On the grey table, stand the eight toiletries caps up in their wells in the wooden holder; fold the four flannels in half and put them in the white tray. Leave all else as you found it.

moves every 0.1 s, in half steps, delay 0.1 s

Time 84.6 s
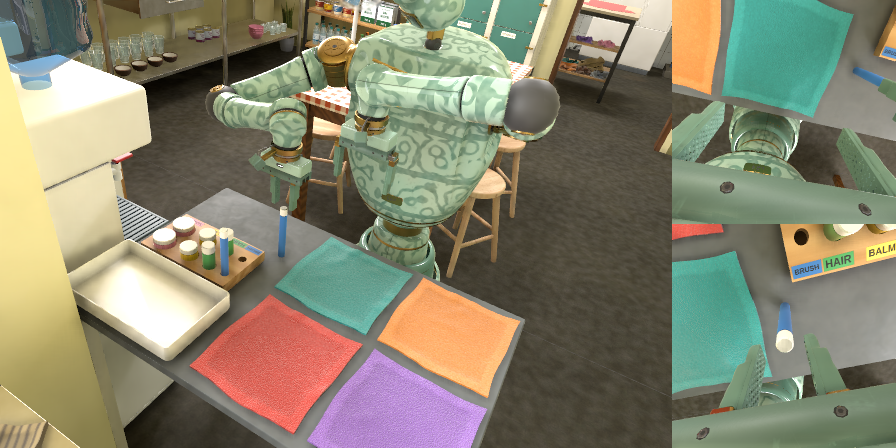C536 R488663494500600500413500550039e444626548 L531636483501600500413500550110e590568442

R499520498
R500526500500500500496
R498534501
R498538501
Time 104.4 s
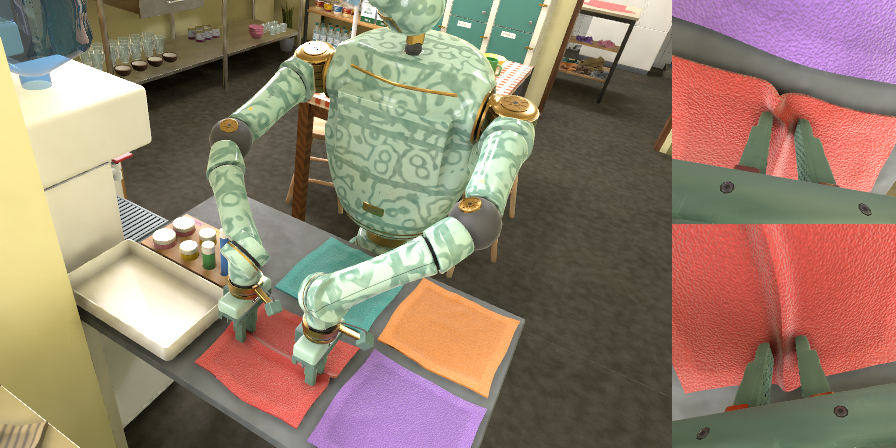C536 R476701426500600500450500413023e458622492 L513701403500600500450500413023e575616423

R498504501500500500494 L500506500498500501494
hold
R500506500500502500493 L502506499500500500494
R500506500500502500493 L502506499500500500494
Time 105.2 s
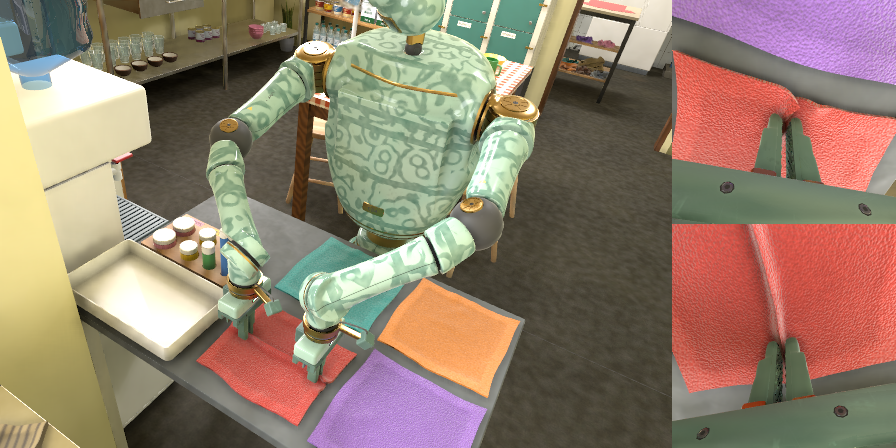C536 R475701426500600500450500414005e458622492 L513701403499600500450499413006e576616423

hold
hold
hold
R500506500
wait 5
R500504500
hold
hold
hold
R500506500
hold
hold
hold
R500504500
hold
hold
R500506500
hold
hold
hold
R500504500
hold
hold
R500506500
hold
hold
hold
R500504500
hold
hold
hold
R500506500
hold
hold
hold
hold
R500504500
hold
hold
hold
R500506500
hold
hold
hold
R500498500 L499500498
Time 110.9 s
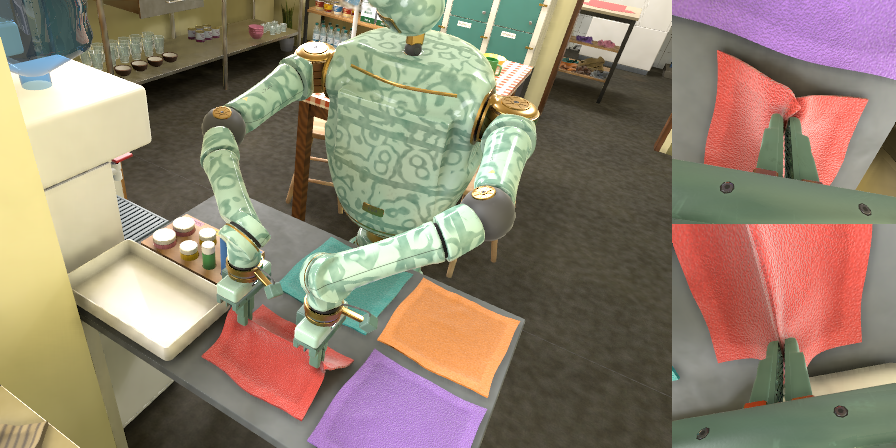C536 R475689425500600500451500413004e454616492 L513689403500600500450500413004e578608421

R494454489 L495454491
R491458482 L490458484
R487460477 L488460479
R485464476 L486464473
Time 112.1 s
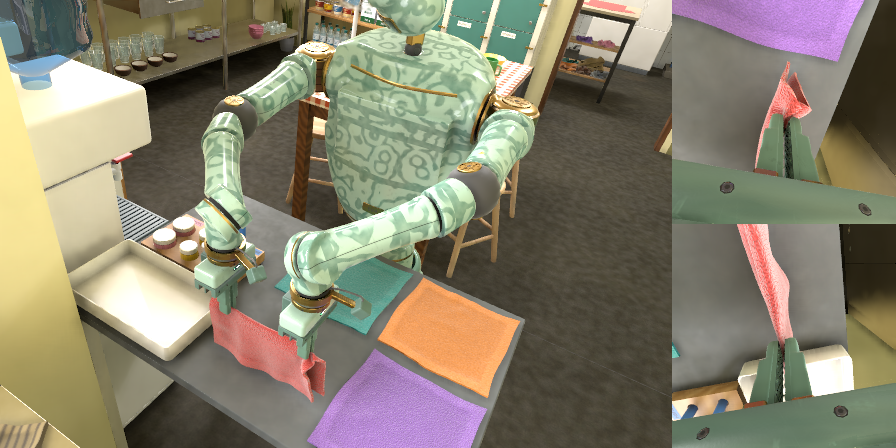C536 R469671414500600500450500413004e462607486 L506671392500600501450501414004e570600424

hold
R501498502
hold
hold
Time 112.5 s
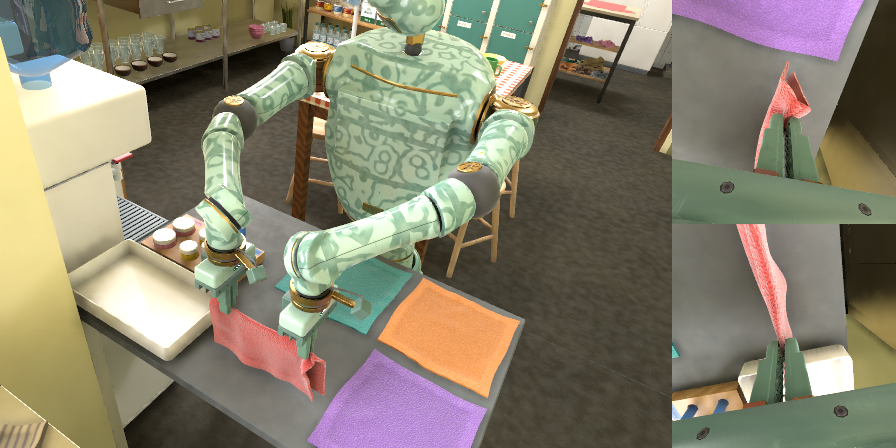C536 R469671414500600500450500413004e462607486 L506671392500600500450501414004e570600424

hold
hold
hold
hold
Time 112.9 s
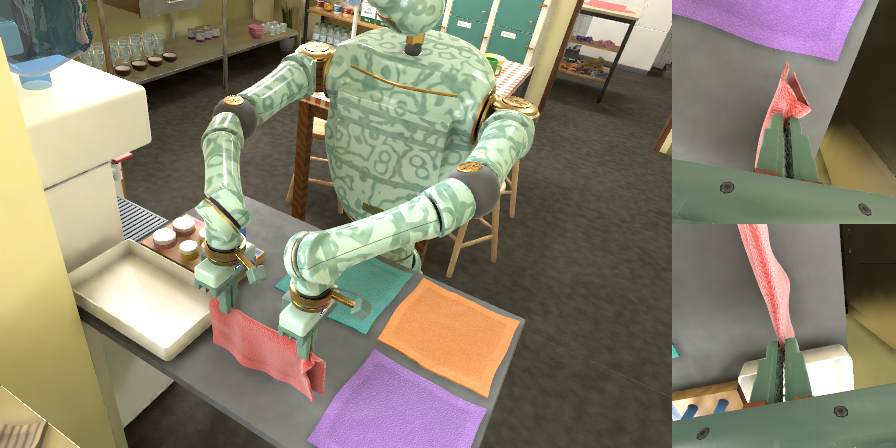C536 R469671414500600500450500413004e462607486 L506671392500600500450501414004e570600424

hold
R501508504 L504508505
R505518507 L505518509
R507526514 L510526516
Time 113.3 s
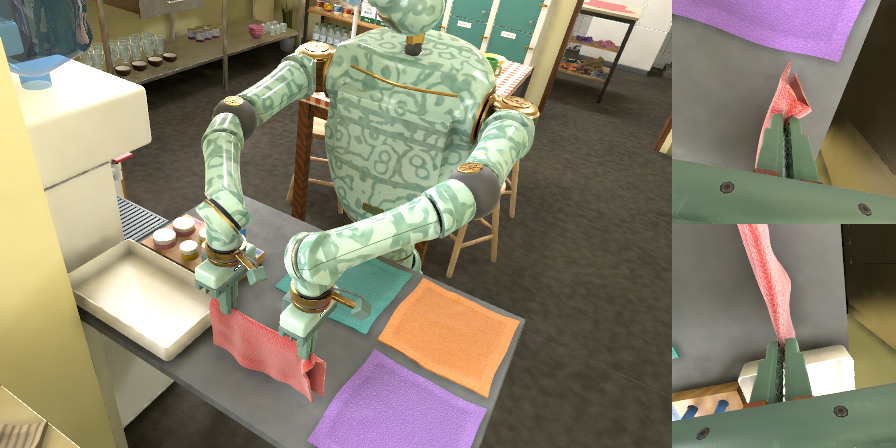C536 R469671415500600500450500413004e461607486 L507671393500600500450500414004e570600423

R509532520499502503500 L512532521498500501500
R512532521491502505500e469506520 L513534523491500505500
R512530521486500507500 L515532522486500507500
R513528525486500507500 L515530524484500510500
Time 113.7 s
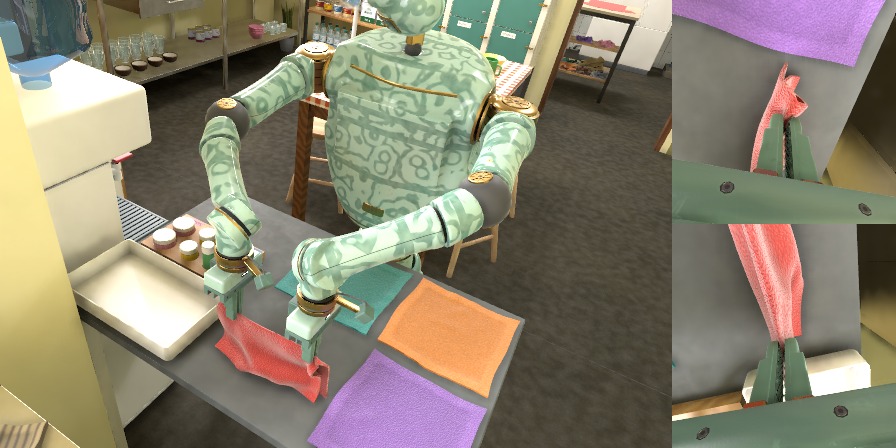C536 R471679418497600496450495414004e457610489 L509679397498600496450496414004e575602421

R516530526486500509500 L513530525486500507500
R515530524486500509500 L513530525488500507500
R513528525488500507500 L516530526488500507500
R513528525488500507500 L516528526486500509500
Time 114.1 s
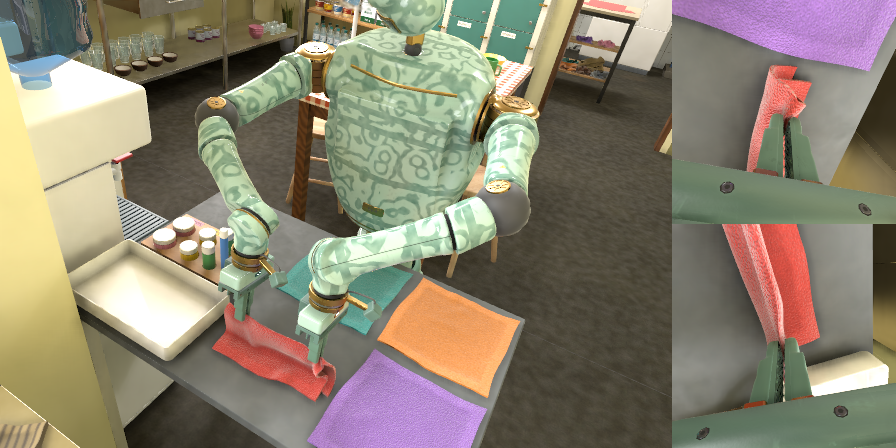C536 R474686424491599486451484415004e451612494 L512686402493599486451484414004e582604419

R516528526486498507500 L516528526486500509500
R516526526484500510500 L516526526486500507500
R517524528484500510500 L517524528484500508500
R517524530483500511500 L517522530482500509500
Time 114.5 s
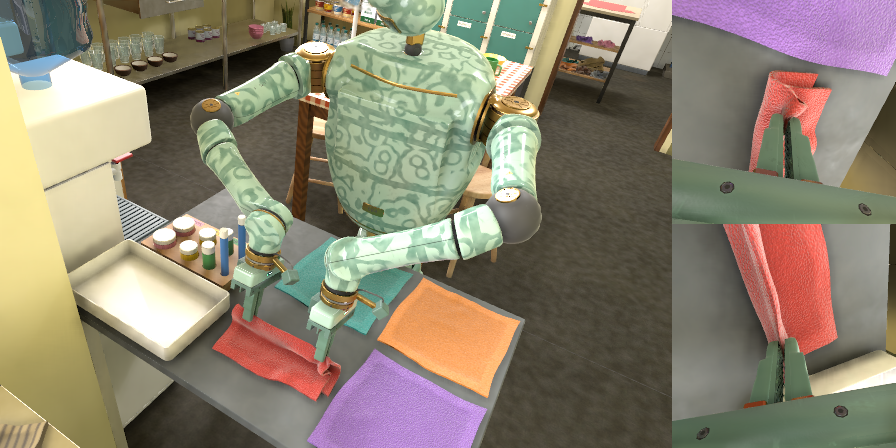C536 R477691429486596477452473416004e447615498 L515691407487596477452474416004e587606417

R517520530483500511500 L517520530483500511500
R518516532484500508500 L518518532484500510500
R518514532489500506500 L519516534489500506500
R517510528 L517512530494500502500
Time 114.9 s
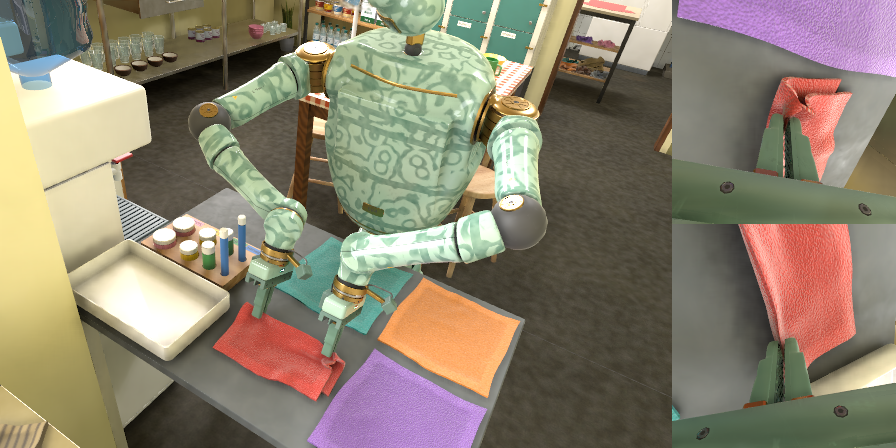C536 R481696435480592466454460420004e445618502 L519696413480592466454460420004e591609417

R512506521 L512506521
R506504511 L506502511
R501502504
hold
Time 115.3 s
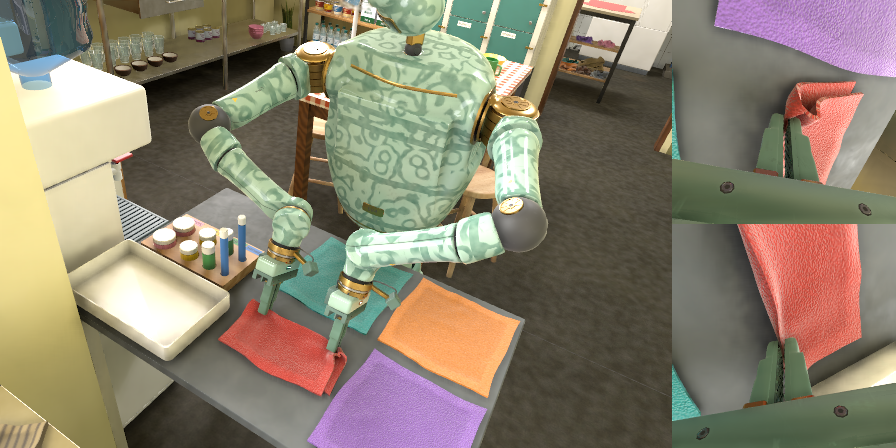C536 R483697440479591464455458421004e445620503 L521698418479591463455458421004e591610417

R501498502498500501500
hold
hold
R500500500500500500522 L500500500498500501522
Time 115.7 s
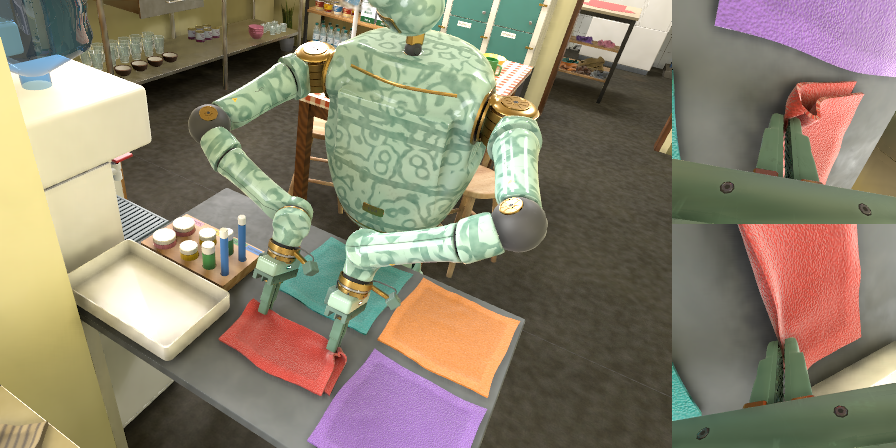C536 R484697440479591464455458422004e445620503 L521698418479591463455458421004e591610417

hold
R500498500
hold
hold
hold
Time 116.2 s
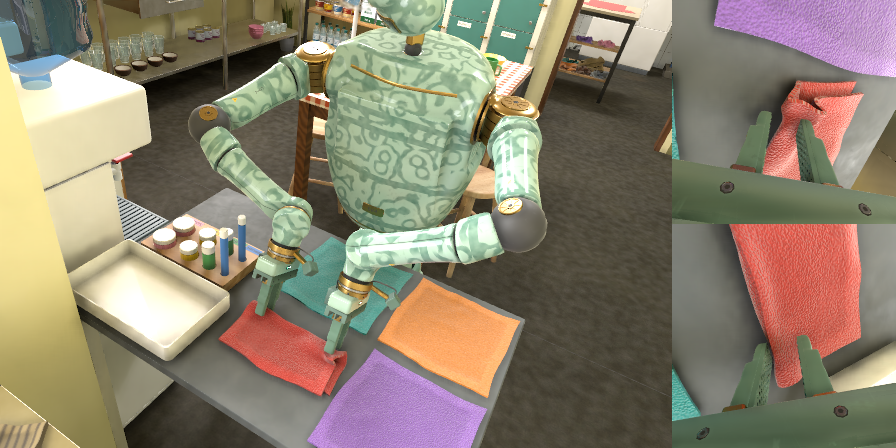C536 R483697440479591464455458421026e445620503 L521698418479590463455457422026e591610417

R505494507502500499500 L503496503502500499500
R507488514505500496500 L505492507504500499500
R512478521509500495500 L506490511508500497500
R515472522512500493504 L508488516509502495500
R511472517514508491500e496470495 L511484519509502495500
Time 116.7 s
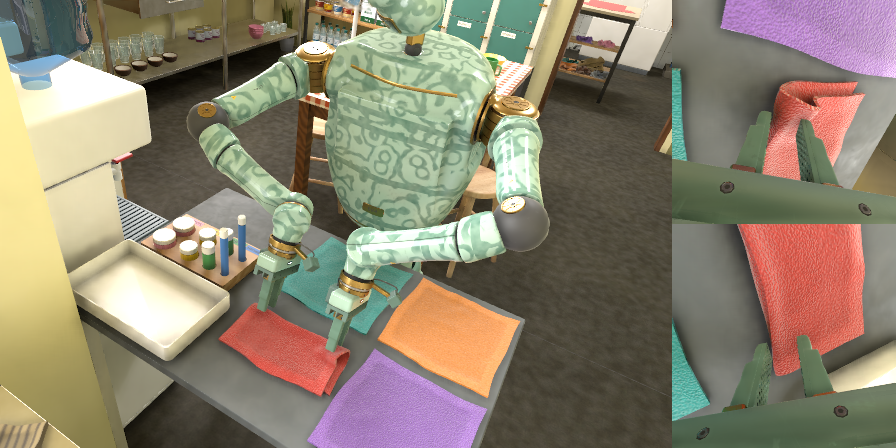C536 R484696442480592466454461420026e444618503 L522697419480591465455459421026e592609417

R507476512514516486500 L513480519511500494503
R505478507514522486500 L515480518511498494500
R504480505514524486505 L515482518512500493505
R503480501514524486500 L512484515512500493500
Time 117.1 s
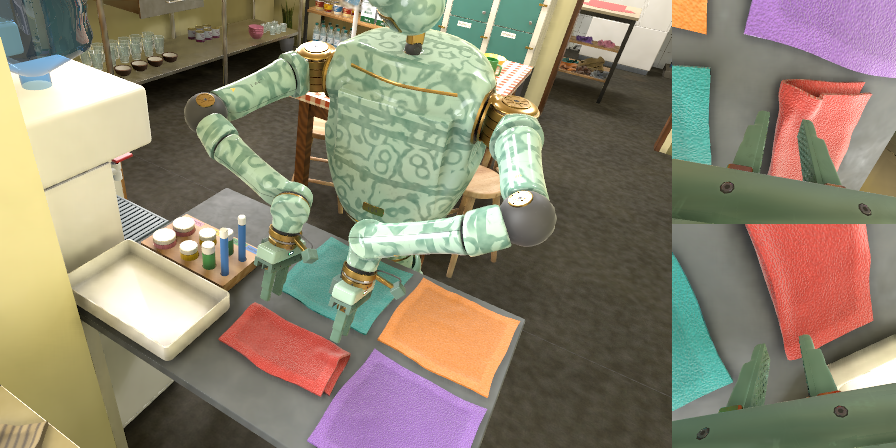C536 R486690445486597478443474422030e443613502 L525693423484595472453468418029e593606416

R503478501514524486500 L511484513512500493500
R501478502515522488500 L511486513512500493500
R500478500515522488505 L514484514512500493504
R500482496514524486500 L516484513512500491500
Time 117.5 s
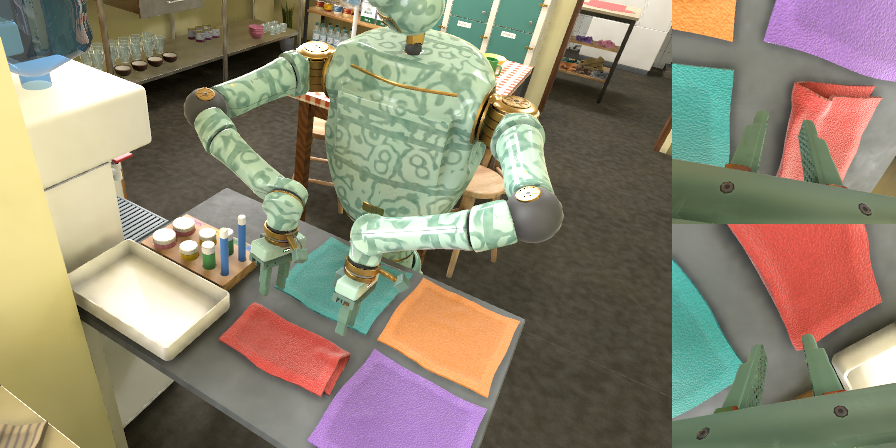C536 R487685445493599490428488431035e443610501 L527690426489598481451478416031e595604416

R498484494512524487500 L514482514512500491500
R495488493508526493500 L514482514512500493500
R495494493504528499500 L514484516512500493504
R497496492500530500500 L516484515512500493500
